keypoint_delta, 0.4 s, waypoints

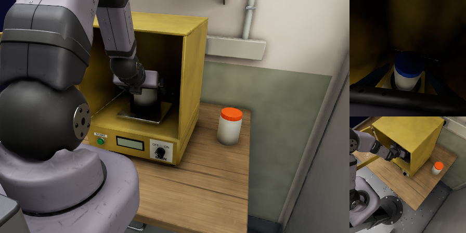R -90 346 809, 10 58 81, 99 0 -12, 128. Camera 551, 2 49 87, 100 -4 0

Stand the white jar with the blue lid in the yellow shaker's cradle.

R494491464495511493504509492
